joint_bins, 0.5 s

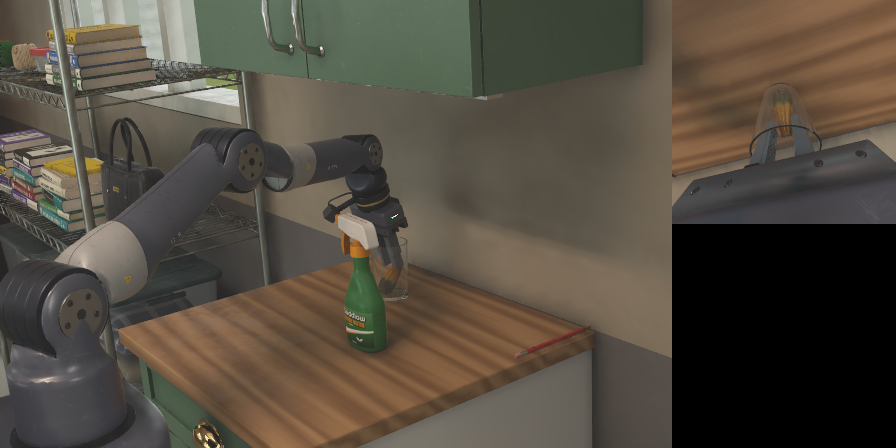R joints -19 76 20 -5 70 20, 759 218 74, 25 0 -97, 0 100 0, 23. Torso joints 583. Camera -237 -1163 649, 51 81 -28, 83 -55 -8

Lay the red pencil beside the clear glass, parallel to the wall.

128 120 114 129 150 126 53 128
